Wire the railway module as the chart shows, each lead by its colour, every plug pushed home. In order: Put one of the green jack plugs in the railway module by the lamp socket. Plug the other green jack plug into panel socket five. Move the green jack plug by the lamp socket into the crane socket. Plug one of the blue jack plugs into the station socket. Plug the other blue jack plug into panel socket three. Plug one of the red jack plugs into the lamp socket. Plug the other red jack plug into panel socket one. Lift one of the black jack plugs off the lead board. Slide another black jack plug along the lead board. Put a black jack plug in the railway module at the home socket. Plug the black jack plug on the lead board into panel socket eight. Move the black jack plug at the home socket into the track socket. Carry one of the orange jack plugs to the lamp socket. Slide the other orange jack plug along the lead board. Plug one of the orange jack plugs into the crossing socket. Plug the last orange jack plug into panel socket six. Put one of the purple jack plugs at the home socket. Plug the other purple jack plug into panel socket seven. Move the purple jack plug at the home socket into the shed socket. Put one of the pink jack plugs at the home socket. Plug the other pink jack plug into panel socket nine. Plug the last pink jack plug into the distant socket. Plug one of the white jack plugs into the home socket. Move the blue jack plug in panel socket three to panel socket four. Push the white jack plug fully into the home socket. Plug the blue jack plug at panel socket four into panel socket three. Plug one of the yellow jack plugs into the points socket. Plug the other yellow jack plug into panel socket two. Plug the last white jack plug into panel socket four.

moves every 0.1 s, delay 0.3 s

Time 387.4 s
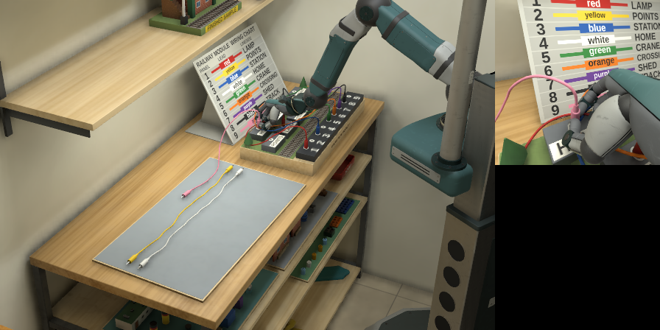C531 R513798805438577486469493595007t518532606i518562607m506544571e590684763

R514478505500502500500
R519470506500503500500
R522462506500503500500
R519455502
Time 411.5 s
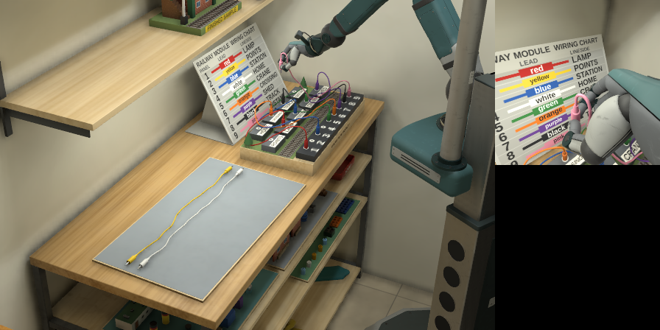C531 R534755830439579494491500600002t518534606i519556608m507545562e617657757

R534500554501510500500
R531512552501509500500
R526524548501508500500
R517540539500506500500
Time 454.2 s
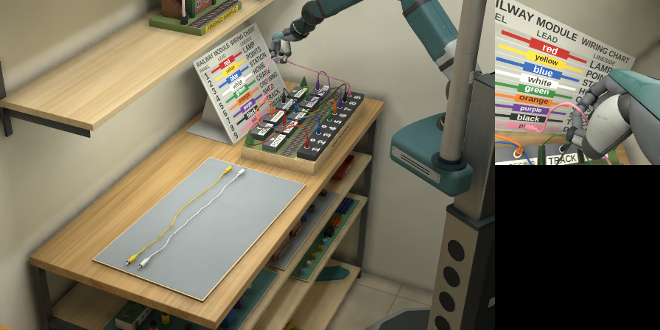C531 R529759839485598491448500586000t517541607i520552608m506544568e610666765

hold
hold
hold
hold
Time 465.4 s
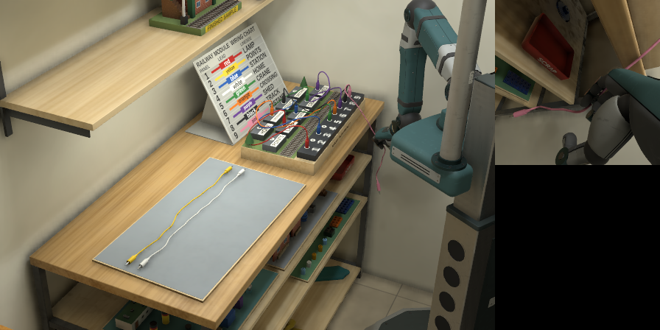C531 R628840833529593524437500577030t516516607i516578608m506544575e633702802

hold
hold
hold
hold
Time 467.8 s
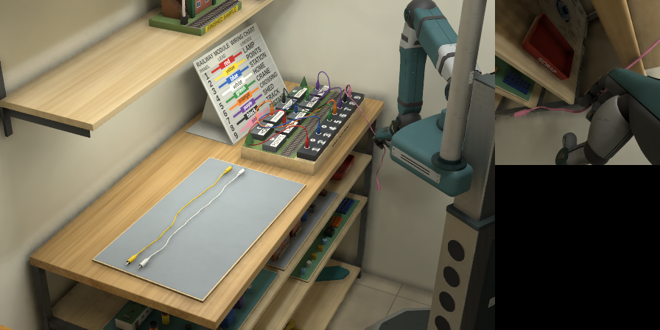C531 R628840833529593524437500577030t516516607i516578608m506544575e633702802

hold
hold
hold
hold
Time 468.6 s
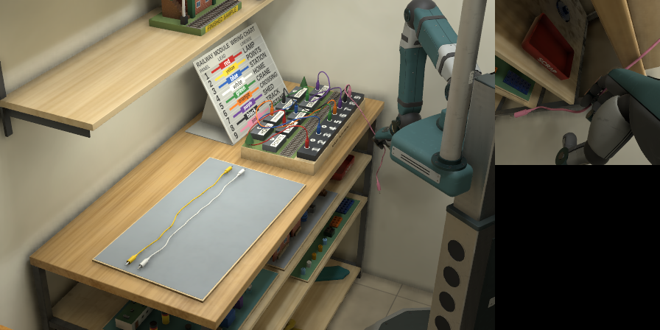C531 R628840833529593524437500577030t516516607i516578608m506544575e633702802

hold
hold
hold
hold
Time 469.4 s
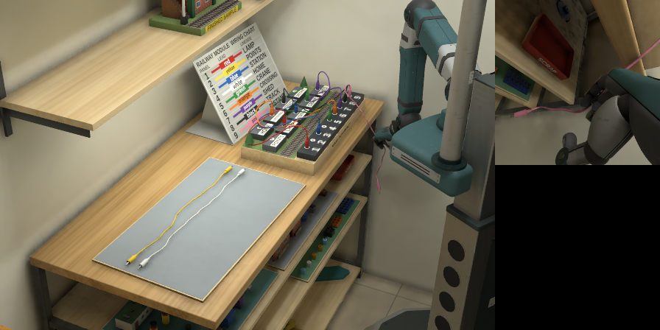C531 R628840833529593524437500577030t516516607i516578608m506544575e633702802

hold
hold
hold
hold
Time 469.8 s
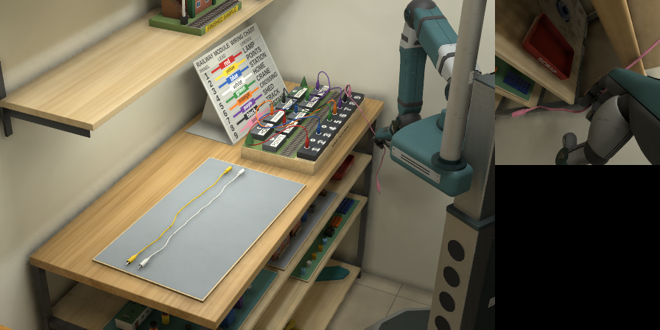C531 R628840833529593524437500577030t516516607i516578608m506544575e633702802

hold
hold
hold
hold
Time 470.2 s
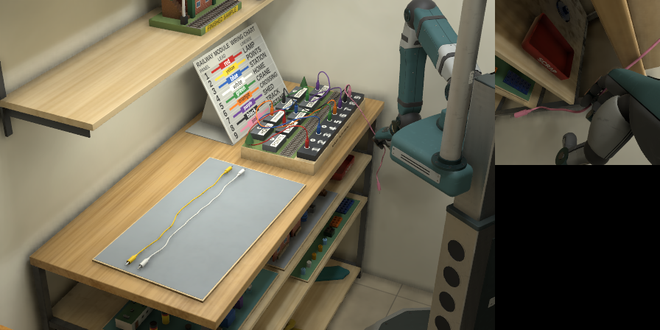C531 R628840833529593524437500577030t516516607i516578608m506544575e633702802

hold
R499501489500499500500t501505500i501495500
R499502478
R500505473499501502500i500495500
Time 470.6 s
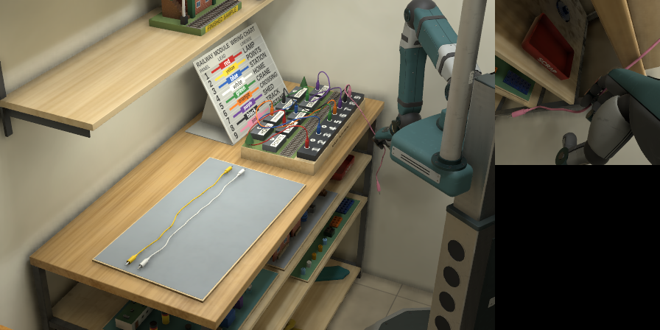C531 R628840833529593524437500577030t516516607i516578608m506544575e633702802

R502508475498505505500t500503500i500495500
R506513482496512510500
R509516490495519513500
R510517496495522515500t500501500
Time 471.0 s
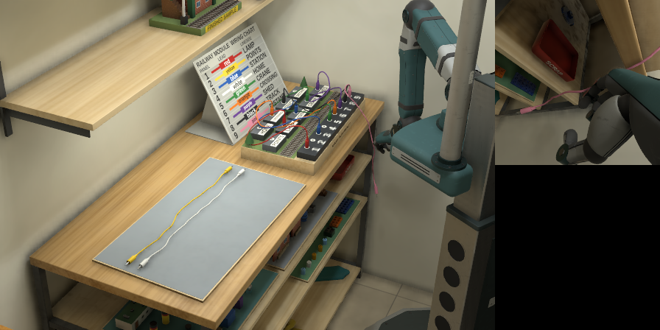C531 R628842825527593523437499578022t517521607i517573608m506544575e632704802

R510517498495522515500
R510517499495522515500t500501499i501496499m500500499
R510517499496523515500t500501500i500499500m500500499
R510518501497523515500m500499500
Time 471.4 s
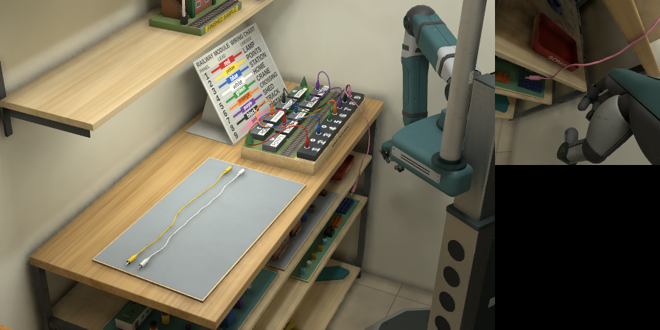C531 R630849820514598511461495592019t517523607i517570608m506544575e636711805

R509519502498522515500m500500501
R508520504499522516500i500501500
R506521505501522516500
R504523506502521517500
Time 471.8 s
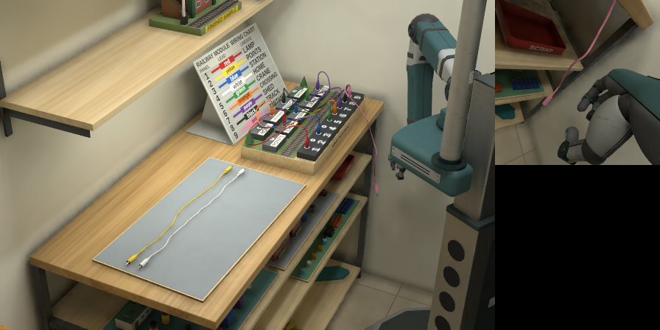C531 R633856820494600504494495600017t517524607i517568608m506543574e641720806

R503524508504521517500
R501525511505520518500
R499526513507519519500
R498527514508518519500
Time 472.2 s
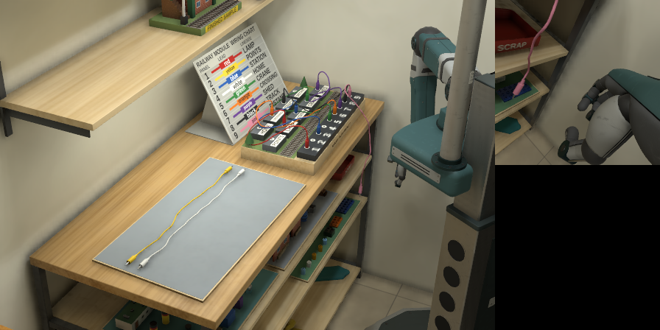C531 R634865823472596511526497597017t517524607i517569608m506544575e643733807

R499526513507516518500
R500516508505510512500
R501506503
hold
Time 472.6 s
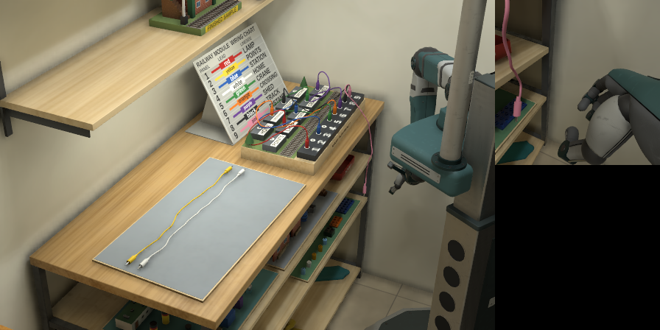C531 R633877830451581531553499585017t517524607i517569608m506544575e644750804

hold
hold
hold
hold
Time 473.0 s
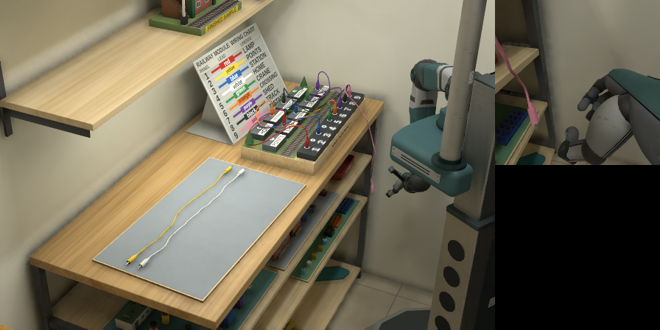C531 R633878830449579535556500583017t517524607i517569608m506544575e644752803

hold
hold
hold
hold
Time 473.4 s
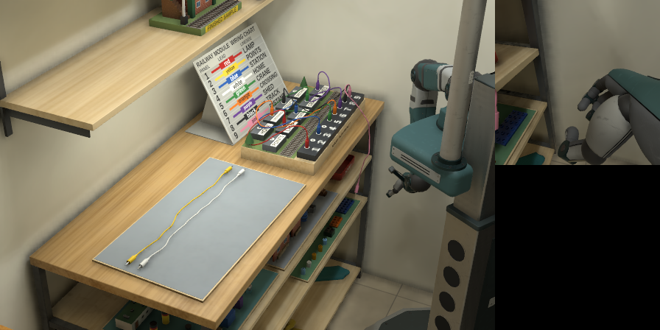C531 R633878831449579535556500583017t517524607i517569608m506544575e644752803

hold
hold
hold
hold
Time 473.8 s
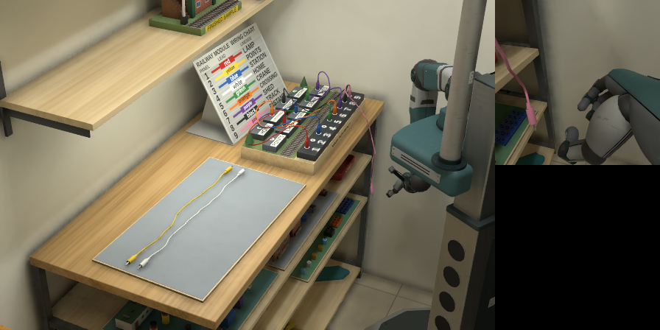C531 R633878831449579535556500583017t517524607i517569608m506544575e644752803

hold
hold
hold
hold
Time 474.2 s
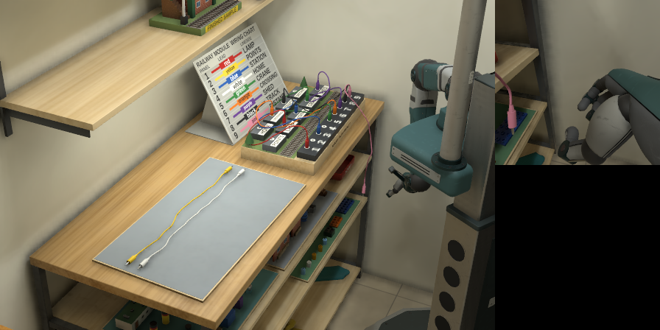C531 R633878831449579535556500583017t517524607i517569608m506544575e644752803

hold
hold
hold
hold
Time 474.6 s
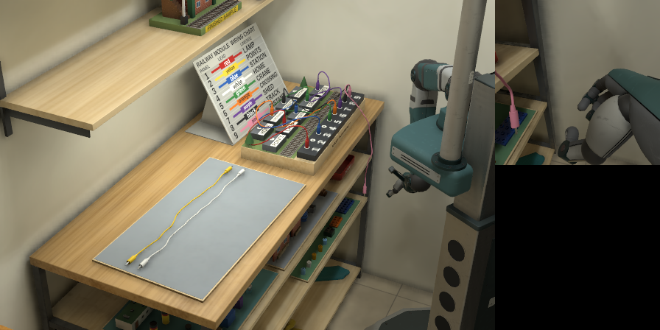C531 R633878831449579535556500583017t517524607i517569608m506544575e644752803

hold
hold
hold
hold
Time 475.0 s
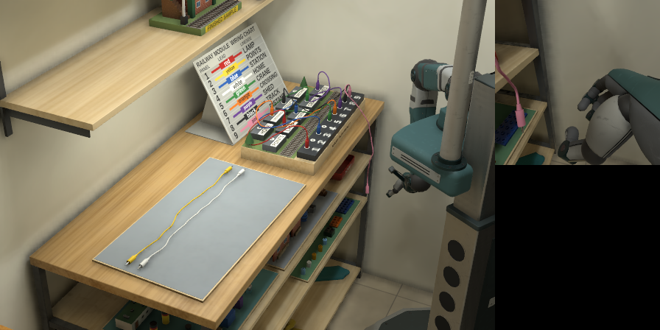C531 R633878831449579535556500583017t517524607i517569608m506544575e644752803

hold
hold
hold
hold
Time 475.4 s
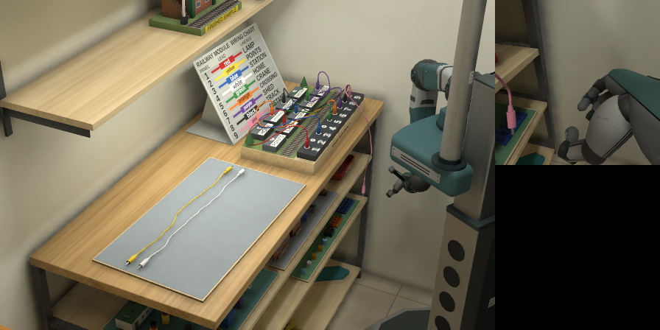C531 R633878831449579535556500583017t517524607i517569608m506544575e644752803

hold
hold
hold
hold
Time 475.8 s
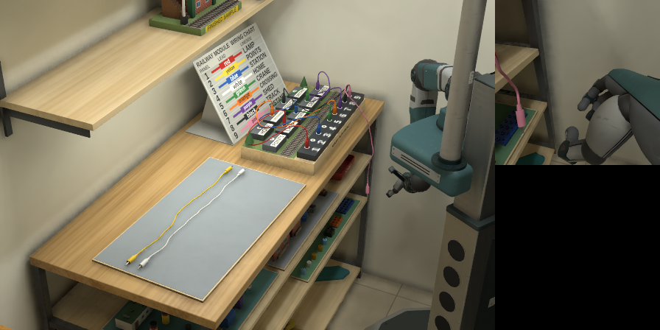C531 R633878831449579535556500583017t517524607i517569608m506544575e644752803

hold
hold
hold
hold
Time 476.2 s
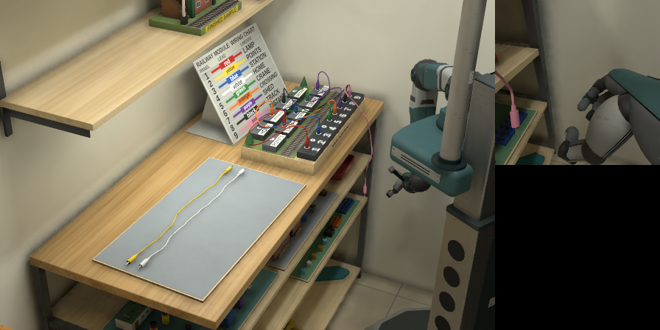C531 R633878831449579535556500583017t517524607i517569608m506544575e644752803

hold
hold
hold
hold
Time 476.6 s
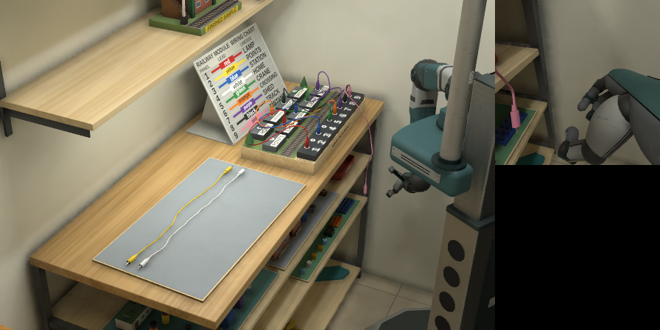C531 R633878831449579535556500583017t517524607i517569608m506544575e644752803

hold
hold
hold
hold
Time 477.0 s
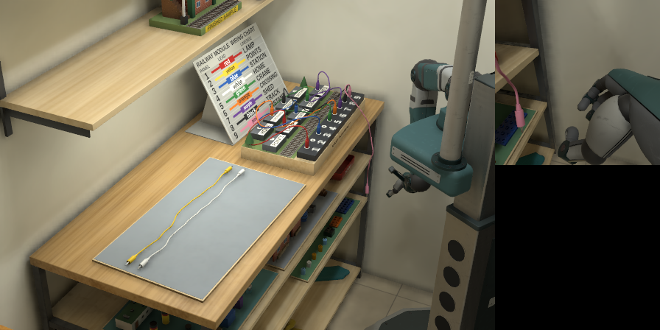C531 R633878831449579535556500583017t517524607i517569608m506544575e644752803

hold
hold
hold
hold
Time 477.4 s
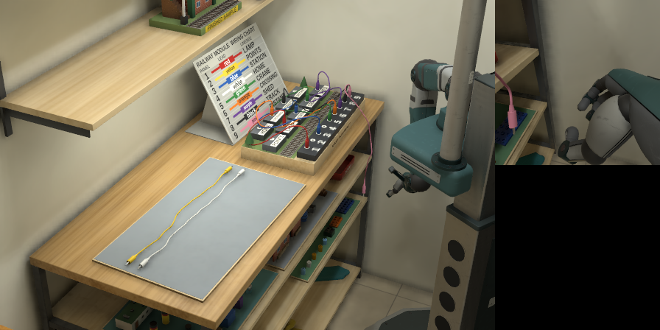C531 R633878831449579535556500583017t517524607i517569608m506544575e644752803

hold
hold
hold
hold
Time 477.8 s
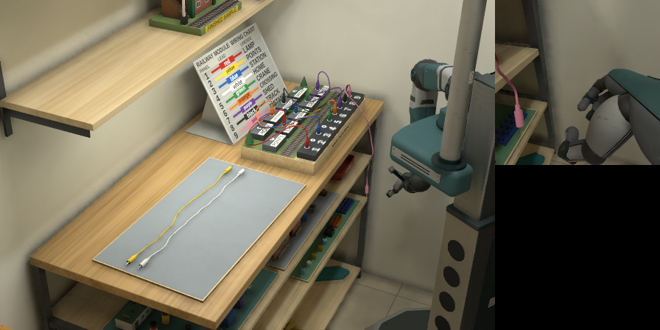C531 R633878831449579535556500583017t517524607i517569608m506544575e644752803

hold
hold
hold
R493503503497500502500
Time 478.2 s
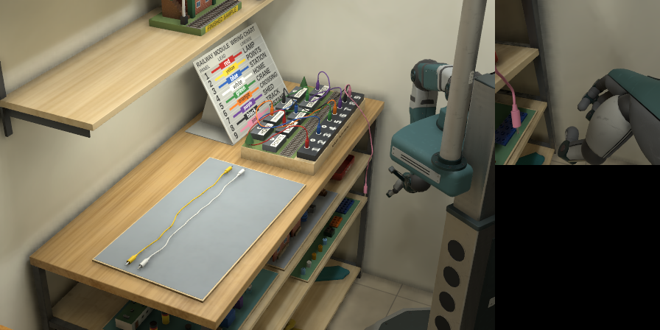C531 R633878831449579535556500583017t517524607i517569608m506544575e644752803

R485506507494500504500
R481507508492501505500
R482507508492501505500
R482507508493501504500
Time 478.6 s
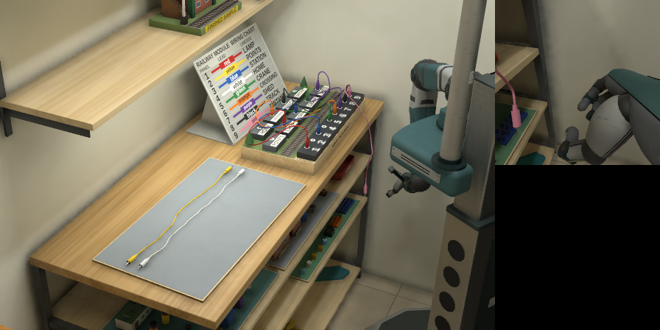C531 R631879831448579533556503583017t517524607i517569608m506544575e642752803

R482508508493501504500
R481508508492501504500
R483507507493501503500
R489504504495501502500
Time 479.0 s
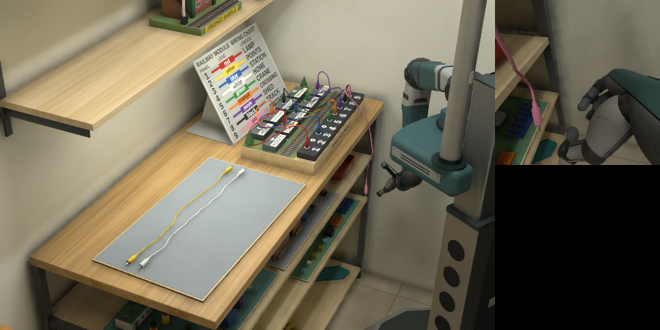C531 R623882835443578525557515581017t517524607i517569608m506544575e637751803

hold
hold
hold
R494501504496499499500
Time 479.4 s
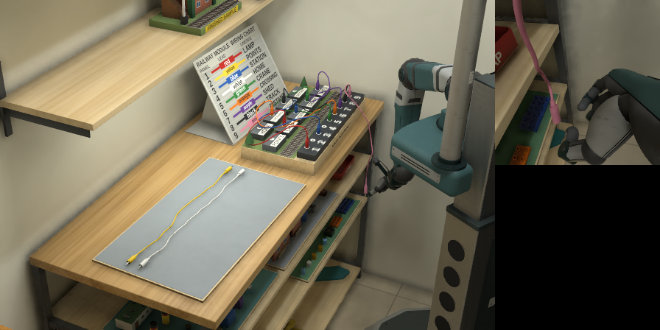C531 R617885837440578520557525578017t517524607i517569608m506544575e634751802

R489502508493498498500
R488502509494498498500
R491501507497498499500
R492500506
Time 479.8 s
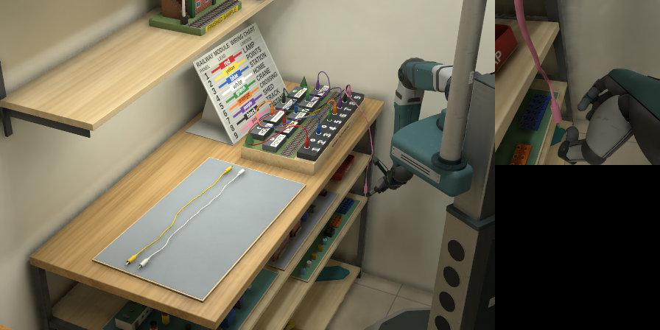C531 R616885838440579516557527578017t517524607i517569608m506544575e633750802

R493501505500499500500
R495501503500499500500
hold
hold
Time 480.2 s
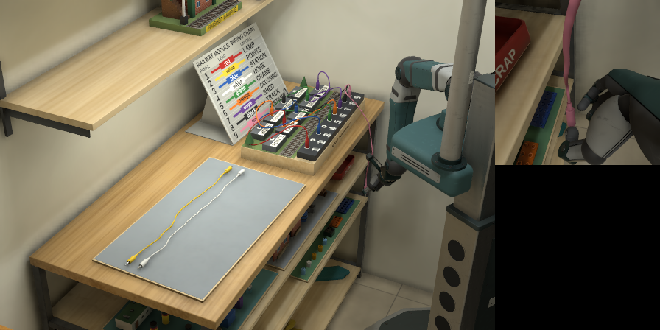C531 R612886840441580512555530578017t517524607i517569608m506544575e631750802

hold
R500501500498498498500t501505500i501495500
R500501500496497497500
Ri501495500
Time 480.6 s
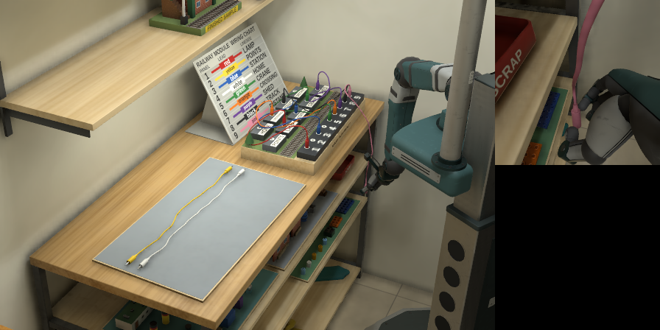C531 R611886841441580511555530578017t517524607i517569608m506544575e631750802

Ri500495500
R501501500499500500500t500502499i500495500
Ri500495500
Rt500503500i500495500
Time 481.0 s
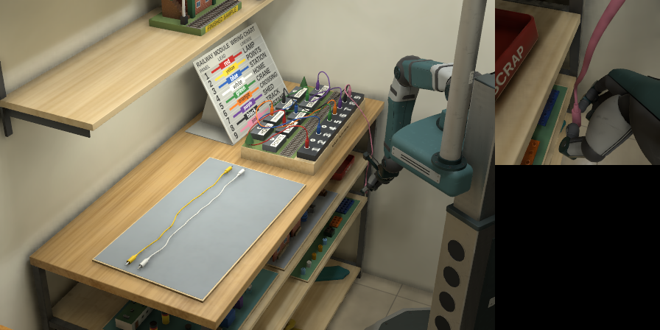C531 R611886841443582507553531579009t518529607i518563608m506544575e631749802

Rt500503500i501495500
Rt500504500i501495500
Rt500501500i500499500
Rt500502498i500498498m500500499
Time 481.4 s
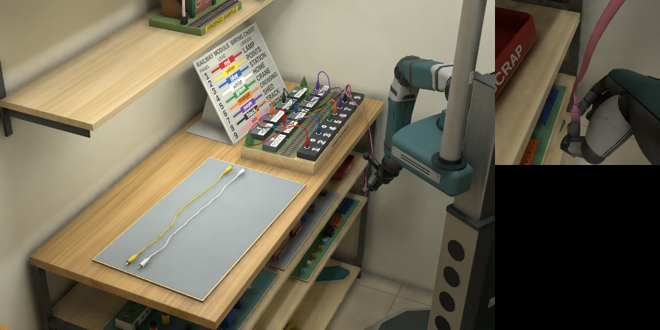C531 R611887841443582506554531578003t517532607i518557608m506544575e631749802

Rt501504497i501495496m500500497
Rt501506497i501493496
Rm500500497
Rt500507497i501492497m500500497
